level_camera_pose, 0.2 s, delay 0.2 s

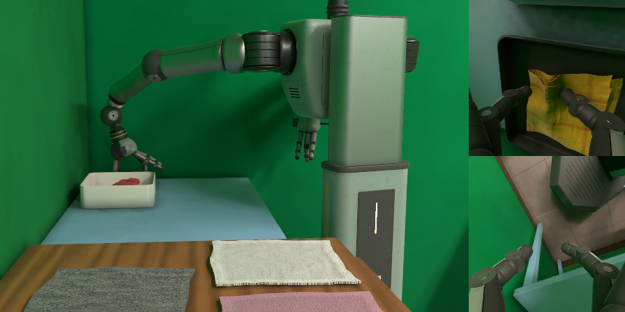R 259 311 2043, -1 100 0, -26 0 -97, 37, tips 0 -28 145, 23 103 129, 0 27 146, -23 103 129. L -350 394 2047, 32 95 4, -94 32 -12, 37, tips 0 27 144, 23 -100 131, 0 -27 147, -23 -101 130. Base. Camera 425, 0 15 99, 100 0 0
R565578761499600500474500403037t500500500i500500500m500500500r500500500 L412598762532595504406532488037t500500500i500500500m500500500r500500500 B500500500

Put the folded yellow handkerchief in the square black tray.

L412598762532595504406532488045t500507501i500497497r500499500
